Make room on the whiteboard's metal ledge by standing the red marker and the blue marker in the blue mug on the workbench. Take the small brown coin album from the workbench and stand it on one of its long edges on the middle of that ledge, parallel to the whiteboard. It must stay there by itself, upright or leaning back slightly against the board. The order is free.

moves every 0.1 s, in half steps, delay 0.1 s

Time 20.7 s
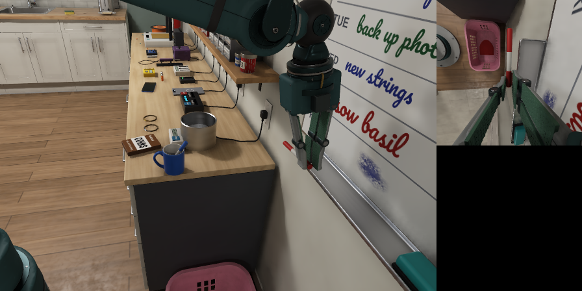C532 R553594392523597494593480530015e383478356

R425508560479476482500
R427512564481476481500
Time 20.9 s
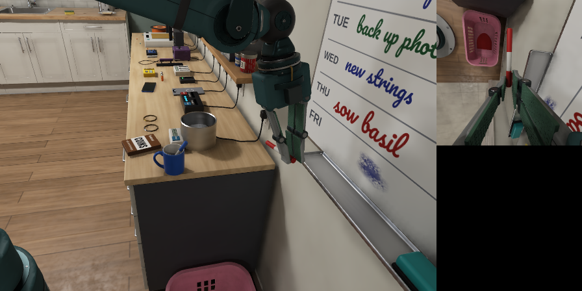C532 R544594399531594488588476540015e374477355

R428512565484476482500
R428512562485476484500
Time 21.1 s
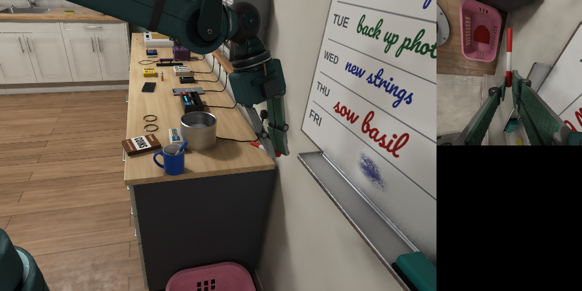C532 R536596406540590484582473550015e367477353

R427512564485476484500
R427512564482476483500
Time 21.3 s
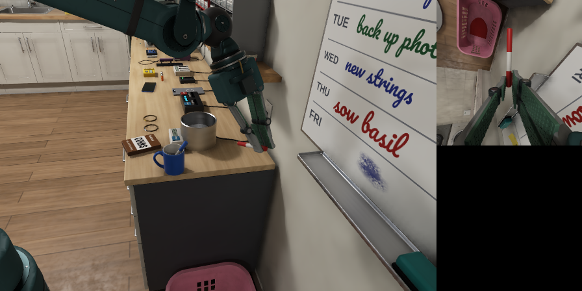C532 R528597413548586482575471559015e361477350

R428512565482474483500
R429512564484474482500
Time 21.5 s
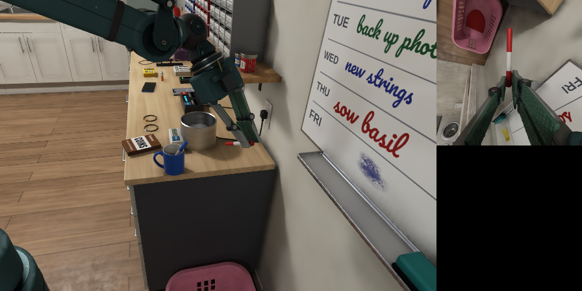C532 R520598420556580480567470568015e358477347

R428512562485476484500
R427514564483476485500
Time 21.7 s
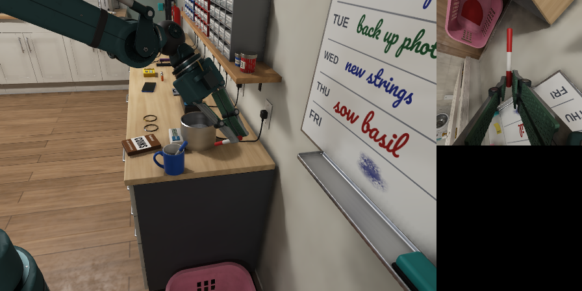C532 R512599427564574480557470576015e356477344

R428514565482476483500
R429512564482476483500
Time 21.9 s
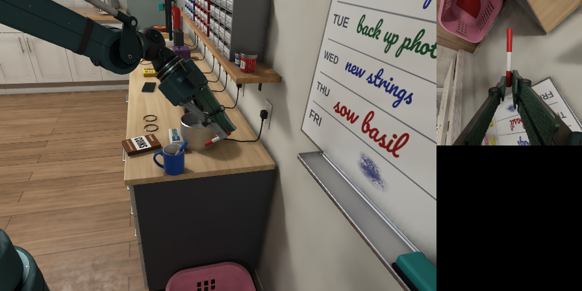C532 R504600434571567481548473583015e356477343

R429512564483476485500
R429514564483476485500
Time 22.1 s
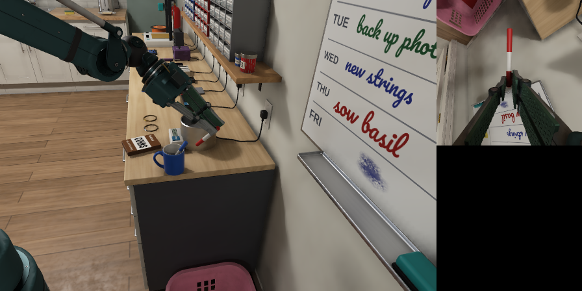C532 R496601442578560483538476589015e358477343

R429514564482476483500
R431514566482476483500
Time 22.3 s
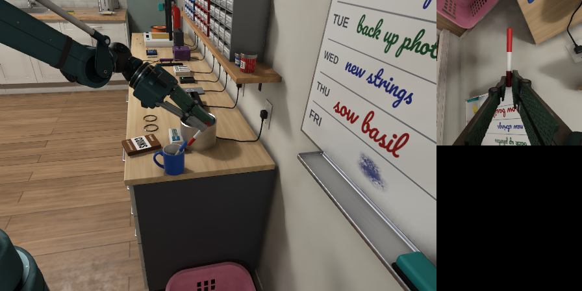C532 R488603449584553487528480594015e360477345

R431514566480476484500
R431512566480476484500
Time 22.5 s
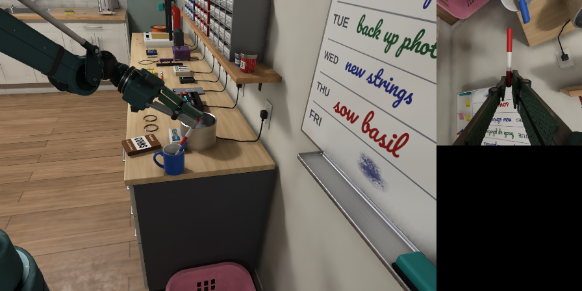C532 R480604456589545491517485597015e363477349

R432512565483476485500
R436512560483478485500
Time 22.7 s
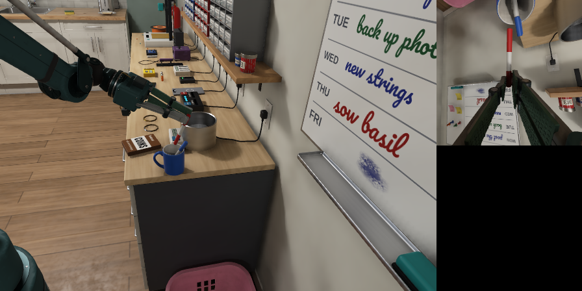C532 R472605463592538496507492599015e364477354

R449510550485482488500
R462510536490488492500
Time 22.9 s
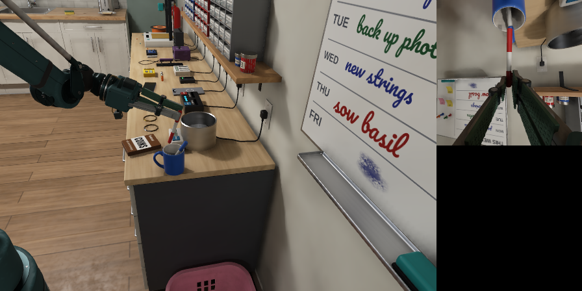C532 R465606469595532502499498600015e366477360

R481506519493494497500
R495502508
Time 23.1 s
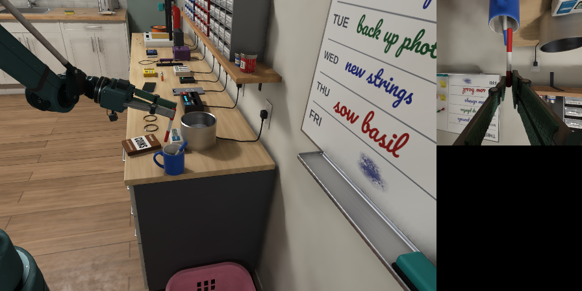C532 R461607473596529505495501600015e366477363

hold
hold
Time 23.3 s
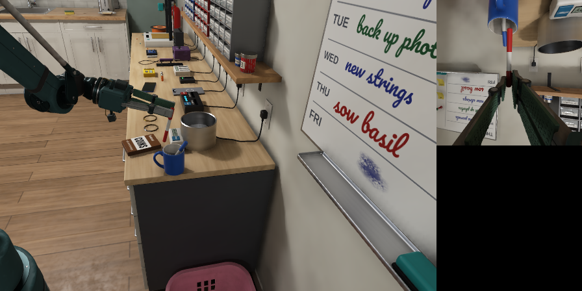C532 R461607473596529504495502600015e366477362

hold
hold
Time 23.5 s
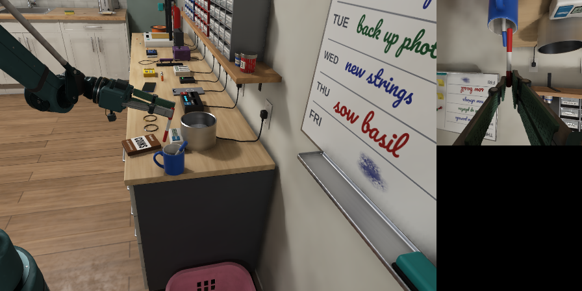C532 R461607473595529504495502600015e366477362

R522506500503498501500
R542514502
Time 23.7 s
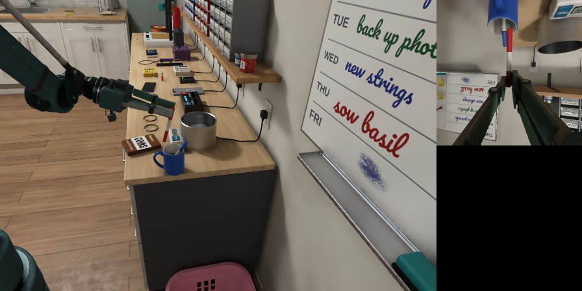C532 R463608473595529505494501600015e366477363

R540532500
R528550499
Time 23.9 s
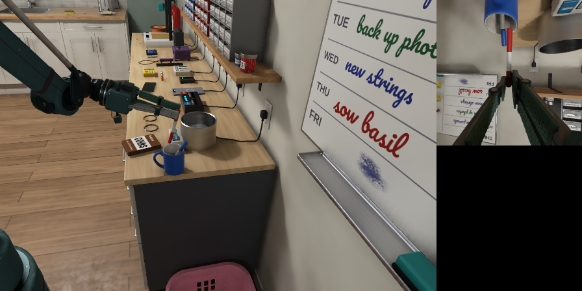C532 R467611473595529506494501600015e368478367

R512562500501500502500
R497566499
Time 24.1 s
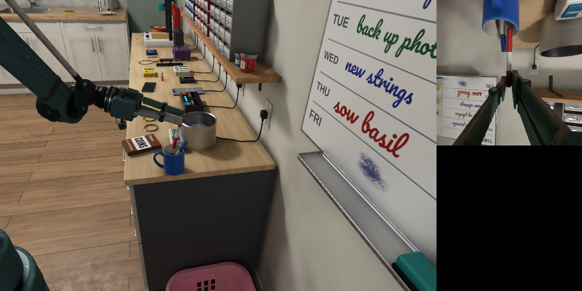C532 R469618473596528507493500600015e370479376

R491564501
R494562502
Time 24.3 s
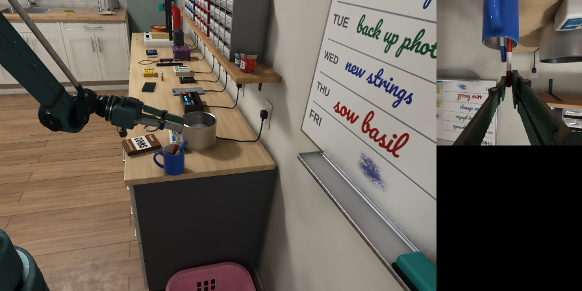C532 R468625473596528507493500600015e373481385

R493552500
R494538499
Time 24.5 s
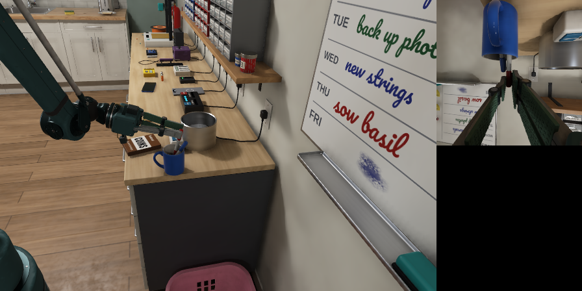C532 R467631473596528507493500600015e375483393

R497520499
hold
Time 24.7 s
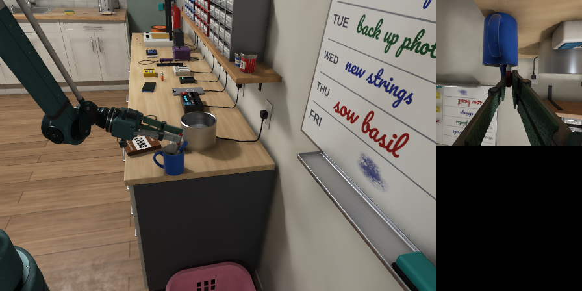C532 R467633473596529506494500600015e375484395

hold
R500498500500500500512
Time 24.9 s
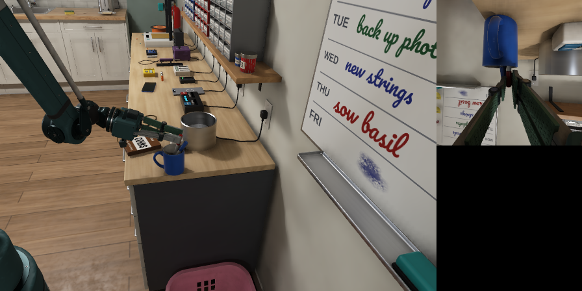C532 R467633473595530506494500600015e375484394

hold
R500500500
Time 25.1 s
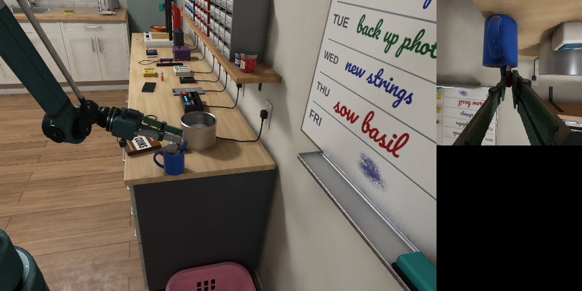C532 R467633473595530506494500600016e375484394

hold
hold
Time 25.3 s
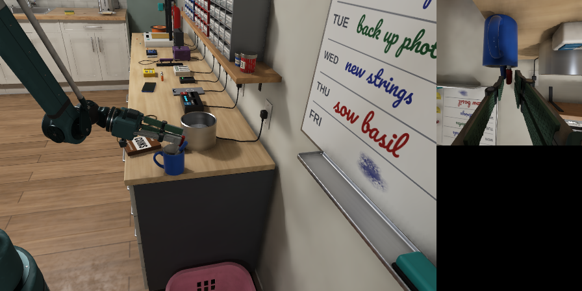C532 R467633473595530506494500600027e375484395

hold
hold
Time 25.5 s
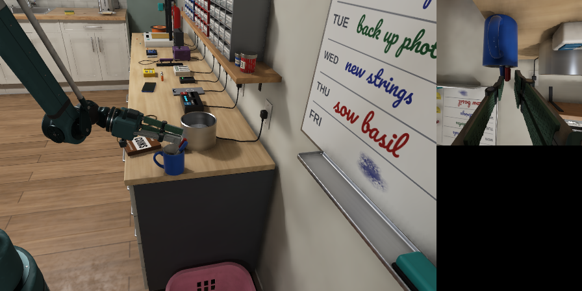C532 R467633473595530506494500600027e375484395

R480486499
R458472498501502502510
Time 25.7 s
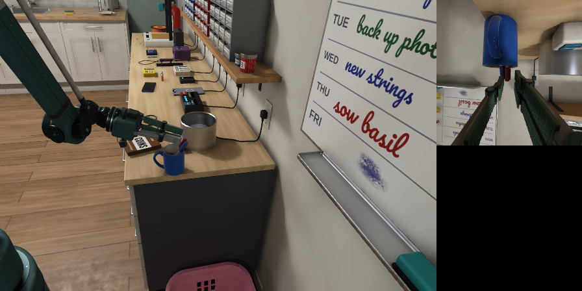C532 R466632473595530506494500600027e374483393

R446472504506506510500
R448482515509510518523
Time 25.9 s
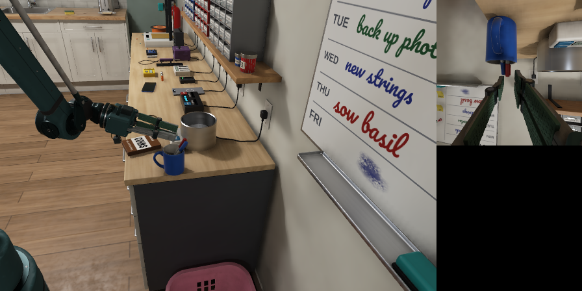C532 R460629473594533504496498600031e371481386

R457496518512512523500
R474510522516514528515
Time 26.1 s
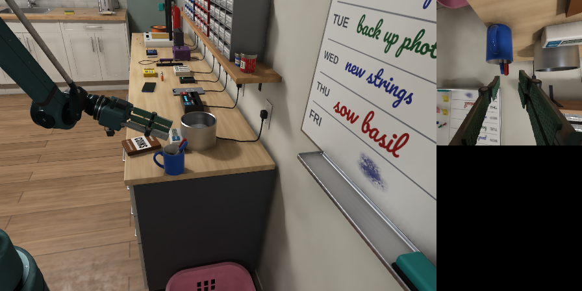C532 R454628475591541501502494600050e369480380

R480514525517516530500
R480514525517516530515
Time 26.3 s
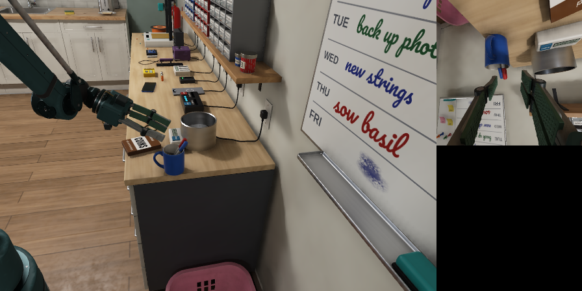C532 R452630478586551498509488599064e368479377

R479514523517516530500
R479516523517514530515
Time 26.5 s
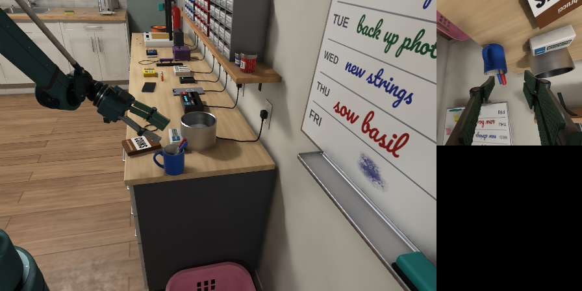C532 R450631480580560496518483597078e368479375

R478516526517514530500
R479514523518514531515
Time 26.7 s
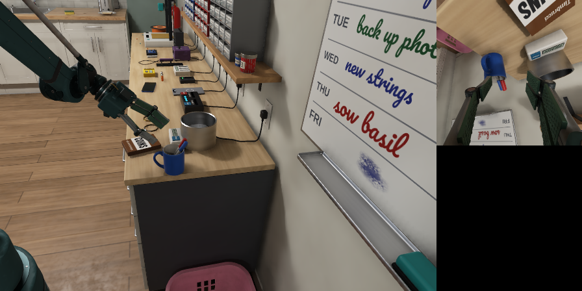C532 R447633483573568495525480595092e368479374

R479514523518514531500
R479514523517516530514
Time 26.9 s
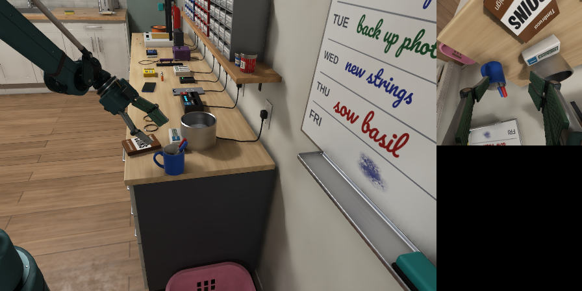C532 R445634486564577496533477591105e368479372

R478516526517516530500
R477514524518514531515
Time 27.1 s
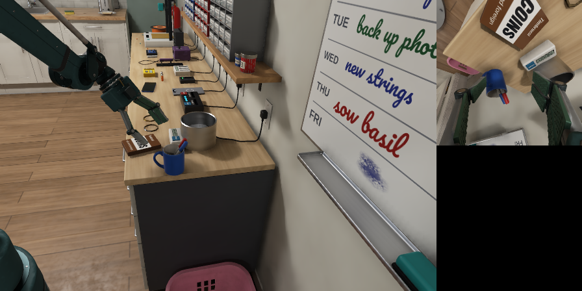C532 R443636489556583496542476587118e369479372

R479514523518514531500
R480514525518516531514
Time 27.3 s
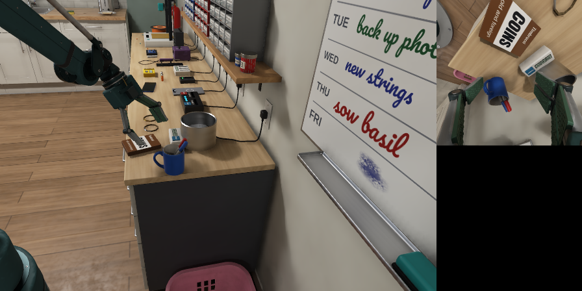C532 R440638491546589499550476583132e369478371

R478514526519516530500
R477514524519514530509
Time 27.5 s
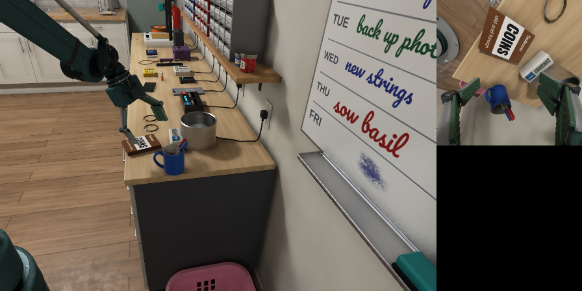C532 R438639494535593502558476578144e370479371

R479514523517514530500
R480514525517516530505
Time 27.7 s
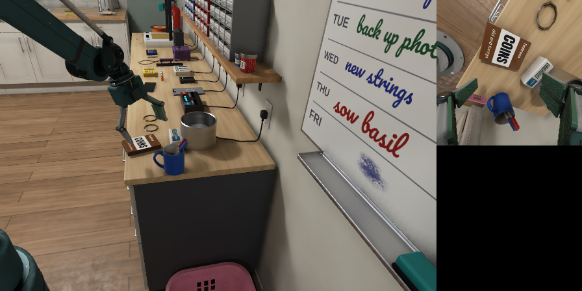C532 R435641497525597506565478573153e371479371

R480514525518516531500
R479514523518514531503
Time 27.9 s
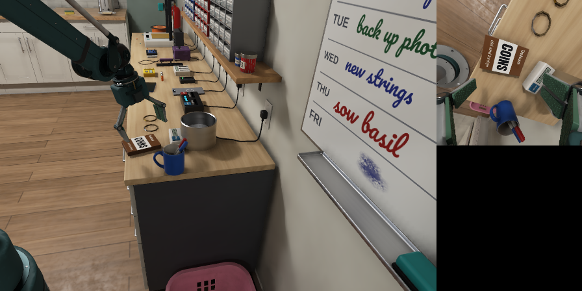C532 R433642499515598511572482567158e372479372

R479514523518516531500
R477514524519516530500
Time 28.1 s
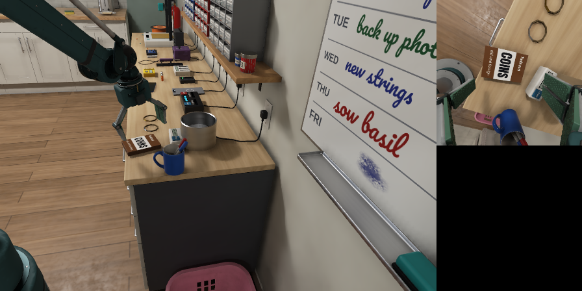C532 R431644502505599516578486562161e374479373

R480514525518516529500
R481512522516514528500
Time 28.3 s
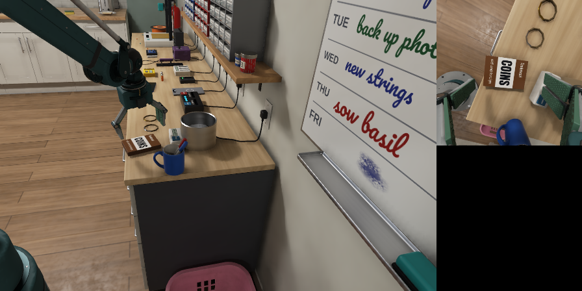C532 R428645505496597523583490556161e375479375

R486510519512510523500
R489508512511508517500
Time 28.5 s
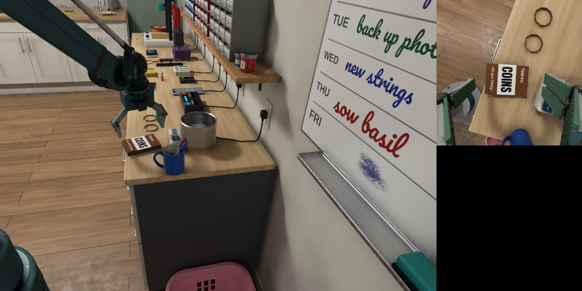C532 R426646507488595528585495552161e377480376

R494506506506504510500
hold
